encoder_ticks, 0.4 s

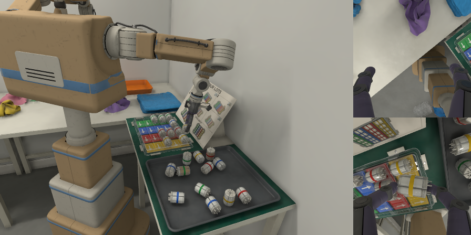R joints 84 79 -110 111 -61 0 -79, 258 -426 119, -3 20 -98, -95 -31 -3, 46, tips 0 -31 146, 0 31 146. L joints 125 24 -111 91 -84 31 -117, 413 229 373, 0 0 -100, 0 -100 0, 126, tips 0 75 146, 0 -74 147. Torso joints 611. Base. Camera -632 -662 634, 85 28 -45, 34 -94 5
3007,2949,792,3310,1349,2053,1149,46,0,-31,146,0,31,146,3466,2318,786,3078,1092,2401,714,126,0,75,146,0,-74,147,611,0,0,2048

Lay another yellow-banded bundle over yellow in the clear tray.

2992,2775,739,3288,1371,2034,1080,32,0,-20,143,0,16,143,3470,2317,788,3080,1089,2404,715,126,0,75,146,0,-74,147,609,0,0,2048
